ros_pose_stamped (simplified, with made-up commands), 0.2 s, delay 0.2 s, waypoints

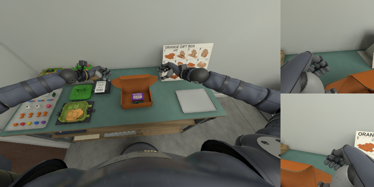R 538 -178 249, 21 64 -74, 97 -5 23, 42, tips 15 18 125, 21 75 125, 4 76 125, -12 76 121, -28 78 109. L 579 150 220, 0 -72 -70, -100 0 0, 42, tips 15 -18 124, 21 -75 125, 4 -75 125, -12 -76 122, -27 -78 109. Base. Head -6 56. Camera 121 -8 670, 56 -6 -83, -10 -99 0
right_pose: {position: {x: 0.5376, y: -0.1777, z: 0.2488}, orientation: {x: -0.647, y: -0.672, z: -0.323, w: 0.158}}
right_gripper: {position: 0.0418}
right_thumb: {thumb_x: 0.0147, thumb_y: 0.0184, thumb_z: 0.1245}
right_index: {index_x: 0.0210, index_y: 0.0748, index_z: 0.1253}
right_middle: {middle_x: 0.0036, middle_y: 0.0755, middle_z: 0.1254}
right_ring: {ring_x: -0.0124, ring_y: 0.0759, ring_z: 0.1214}
right_little: {little_x: -0.0277, little_y: 0.0778, little_z: 0.1093}
left_pose: {position: {x: 0.5785, y: 0.1499, z: 0.2201}, orientation: {x: 0.652, y: -0.651, z: 0.275, w: 0.274}}
left_gripper: {position: 0.0416}
left_thumb: {thumb_x: 0.0148, thumb_y: -0.0184, thumb_z: 0.1244}
left_index: {index_x: 0.0206, index_y: -0.0746, index_z: 0.1251}
left_middle: {middle_x: 0.0040, middle_y: -0.0754, middle_z: 0.1250}
left_ring: {ring_x: -0.0124, ring_y: -0.0757, ring_z: 0.1218}
left_little: {little_x: -0.0271, little_y: -0.0780, little_z: 0.1091}
base: {forward: 0.0000, left: 0.0000, turn_left: 0.000}
head: {pan: -0.105, tilt: 0.976}

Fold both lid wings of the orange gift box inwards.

right_pose: {position: {x: 0.5736, y: -0.1894, z: 0.2288}, orientation: {x: -0.653, y: -0.653, z: -0.277, w: 0.266}}
right_gripper: {position: 0.0416}
right_thumb: {thumb_x: 0.0148, thumb_y: 0.0191, thumb_z: 0.1245}
right_index: {index_x: 0.0210, index_y: 0.0747, index_z: 0.1259}
right_middle: {middle_x: 0.0037, middle_y: 0.0756, middle_z: 0.1254}
right_ring: {ring_x: -0.0120, ring_y: 0.0760, ring_z: 0.1220}
right_little: {little_x: -0.0283, little_y: 0.0768, little_z: 0.1091}
left_pose: {position: {x: 0.5782, y: 0.1499, z: 0.2197}, orientation: {x: 0.652, y: -0.651, z: 0.275, w: 0.275}}
left_thumb: {thumb_x: 0.0147, thumb_y: -0.0172, thumb_z: 0.1247}
left_index: {index_x: 0.0206, index_y: -0.0740, index_z: 0.1251}
left_middle: {middle_x: 0.0043, middle_y: -0.0749, middle_z: 0.1255}
left_ring: {ring_x: -0.0124, ring_y: -0.0755, ring_z: 0.1218}
base: {forward: -0.0002, left: 0.0000, turn_left: 0.000}
